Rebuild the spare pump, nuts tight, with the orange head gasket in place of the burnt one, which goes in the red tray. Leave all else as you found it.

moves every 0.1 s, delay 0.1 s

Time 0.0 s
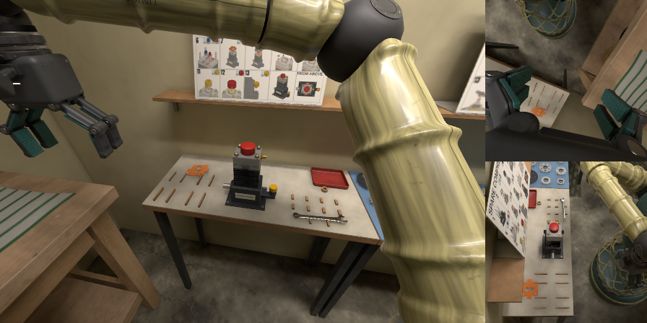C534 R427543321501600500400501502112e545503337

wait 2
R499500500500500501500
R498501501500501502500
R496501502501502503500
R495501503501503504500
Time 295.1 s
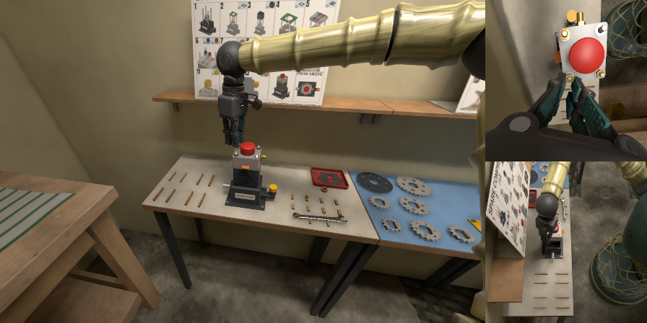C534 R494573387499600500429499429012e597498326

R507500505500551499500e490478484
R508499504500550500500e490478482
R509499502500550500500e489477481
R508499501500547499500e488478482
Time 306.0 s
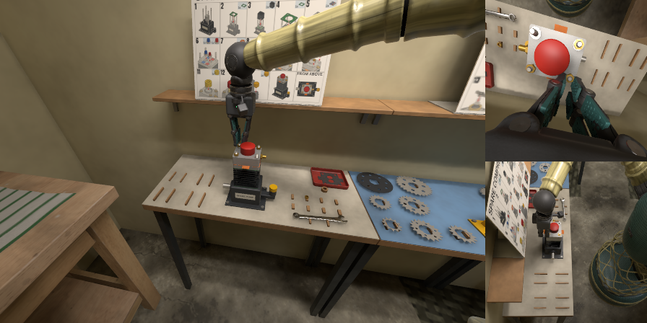C534 R499573388500600500401500511022e593488318

R491500499501451500500e510523519
R491501497500449499500e509523518
R492500495500449499500e508522516
R493500494500449500500e509521514
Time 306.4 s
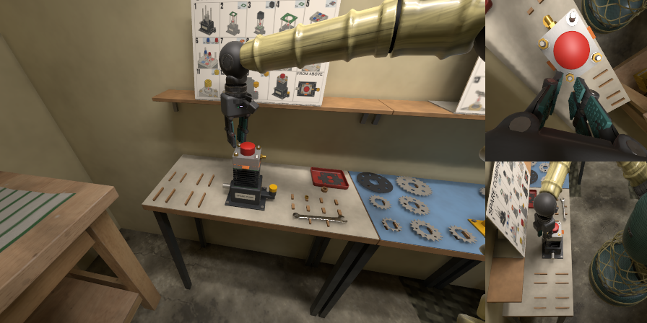C534 R495573387501600500420500440019e597498325

R494500493500449500500e509520513
R495501492500449500500e509520512
R496501491500450500500e510520511
R499500491500453500500e509518509
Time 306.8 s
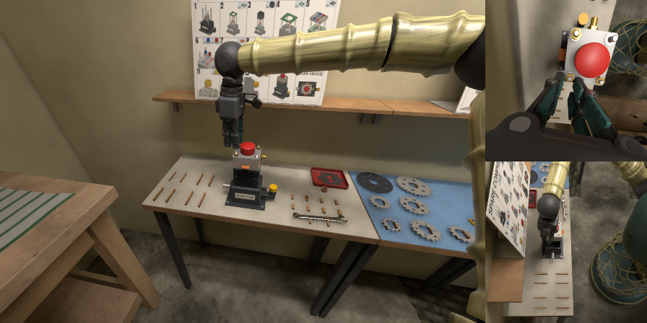C534 R493573384500600500484500401019e601506331

R500500494500471500500e506511505
R499500498500493500482
R500500504500520500500
R501500508500541500500e493485492
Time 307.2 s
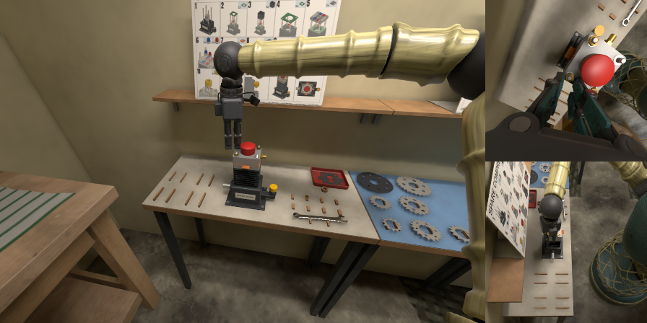C534 R493573383500600500497500400014e601507331

R502500509500550500500e492483491
R504500509499551500500e492481489
R505499508500551500500e491479487
R507499507500551500500e492479485
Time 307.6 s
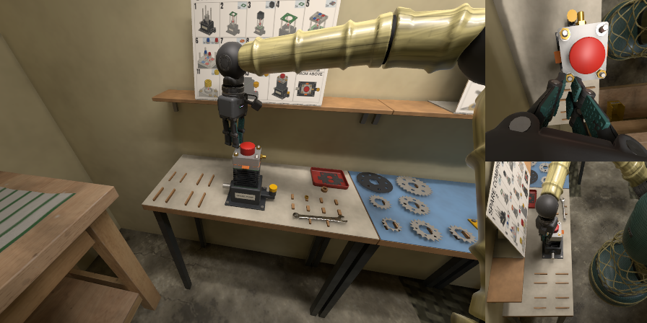C534 R494573387500600500429500429012e598500327

R508499505500551500500e492478484
R508499504500551499500e490477483
R509499502500550499500e489477482
R508499500500547499500e489478482
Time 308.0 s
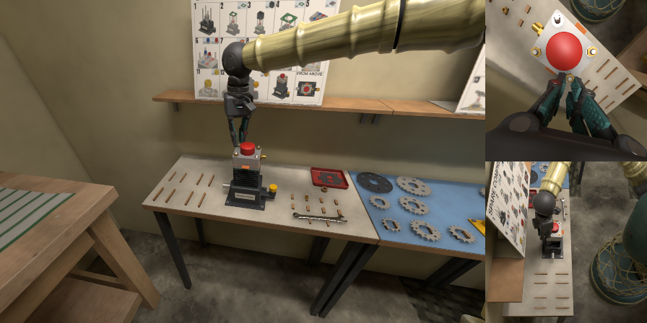C534 R498573388499600500400499499012e595491320

R505499500500529499500
R502499500500510499500
hold
R500499501500500500500
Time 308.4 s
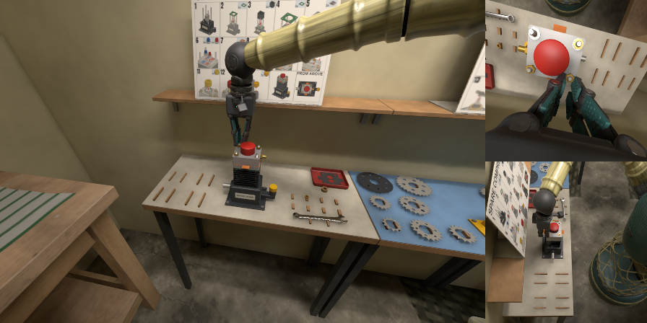C534 R500573388500600500403500525012e593487317

hold
hold
R499499501500496500510
R496499501500478500506
R492499500501459500500e509518515
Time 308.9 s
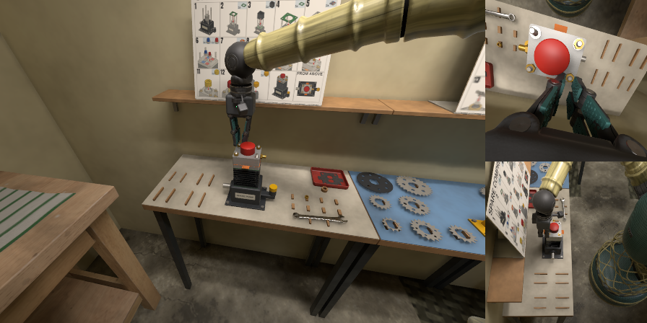C534 R499573388500600500401500511023e593488318

R491500499501451500500e511523518
R492501497500450500500e509522518
R491501495500449499500e508521516
R492500494501449500500e508521515
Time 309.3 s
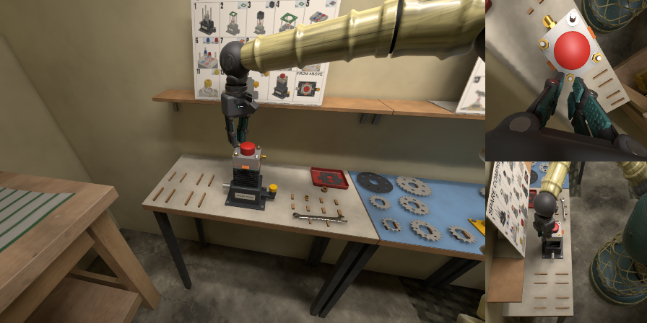C534 R495573387500600500420500440019e597498326

R494500493500450500500e508521513
R496500492500449500500e508520512
R497500491500449500500e509520511
R499500491501453500500e509518509
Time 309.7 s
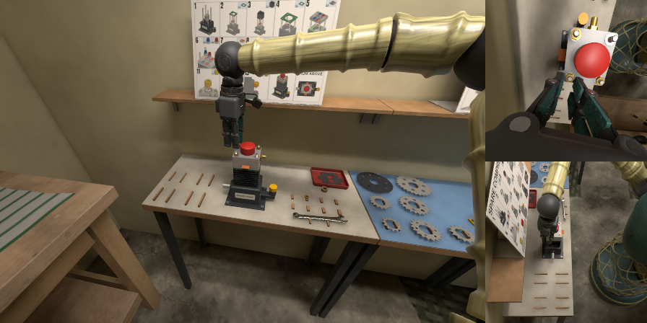C534 R493573384500600500484500401019e601507331

R499501494500471500500e505511506
R499500498500493500482e500502502
R500500504500520500500
R501500507500541500500e493485492
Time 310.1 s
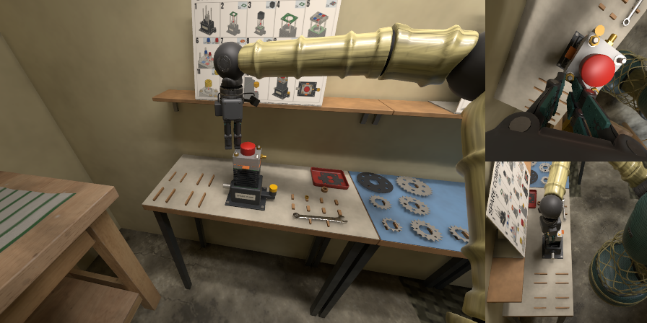C534 R493573383500600500498500400013e602508331

R502500508499550500500e491483491
R504499508499551500500e491481489
R505499507500552500500e491479487
R507499506500552500500e492479486
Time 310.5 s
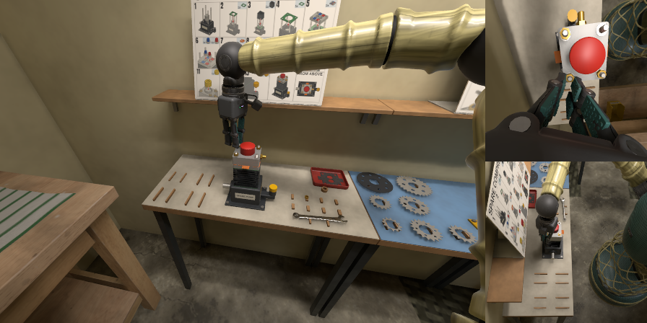C534 R494573387499600500429500429012e598500327

R508499505500551500500e491478484
R508499503500551499500e490477483
R509499502499551499500e489477482
R508499500499547499500e489478483
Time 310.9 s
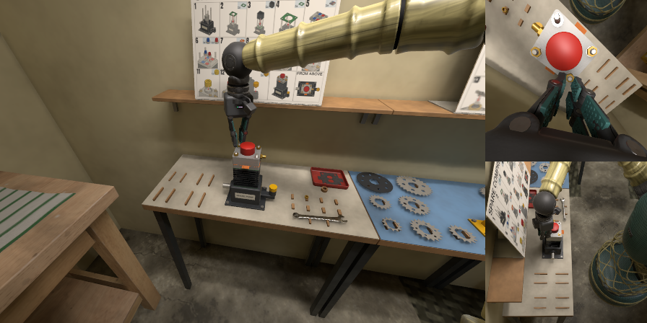C534 R498573388499600500400499499012e595491320

R505499500500529499500
R501499500500506499510
R496499501500480499506
R493499500500460499500e508518515
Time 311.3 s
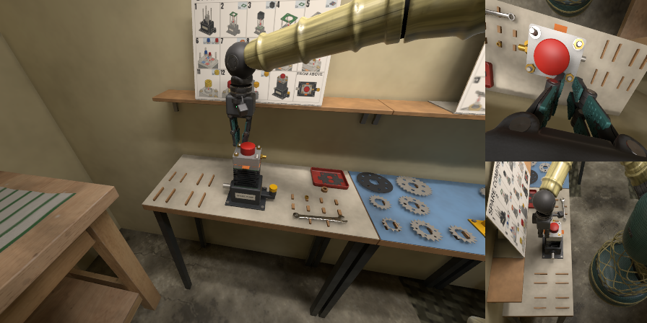C534 R499573388500600500401500511022e593489318

R492500498500451500500e511523518
R491501498500449500500e509523517
R491500496501449500500e508521516
R492500494501449500500e508520514
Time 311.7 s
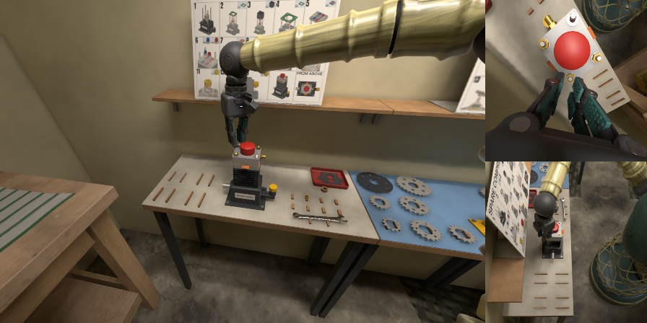C534 R495573387500600500420500440019e598498326

R495500492500449500500e508520513
R495501491500449500500e508521513
R496500491500450500500e509520511
R499500492500453499500e508518510
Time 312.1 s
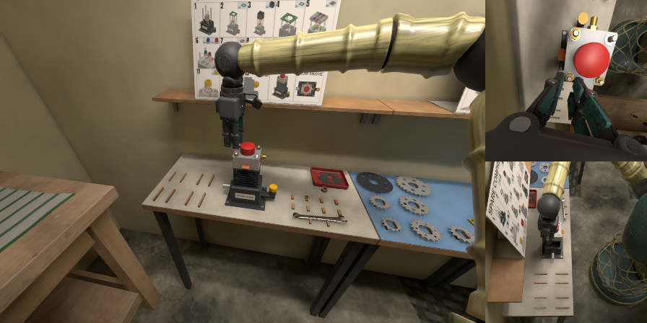C534 R493573384500600500484500401019e601507331

R500500495500471500500e505511506
R499500499500493500482e502503501
R501500503500520500500
R501500507500541500500e493485492
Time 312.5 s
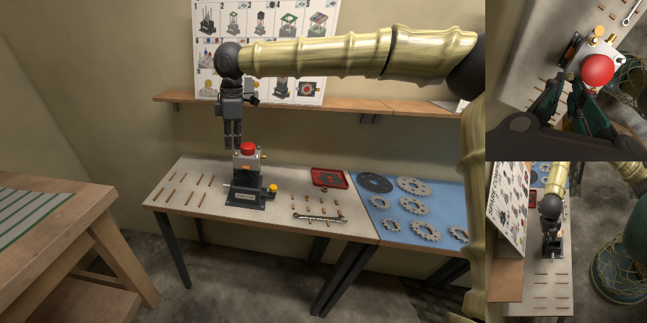C534 R493573383500600500497500400013e602508331

R502500508500550500500e492482491
R503500508500551500500e491480489
R505500508500551500500e491479487
R506500507500551500500e491479485
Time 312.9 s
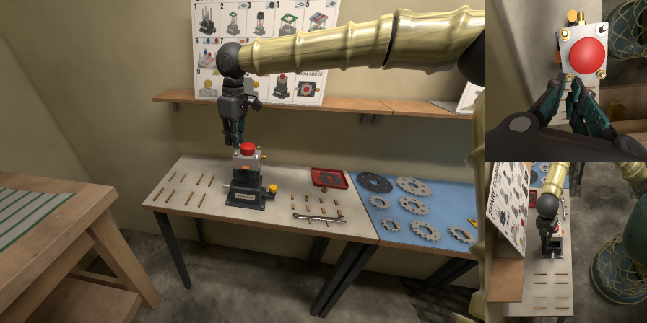C534 R494573387500600500429500429012e598500327

R508500505500551500500e492478484
R508500504500551500500e491478483
R509500502500551499500e490477483
R508500501499547499500e489478483
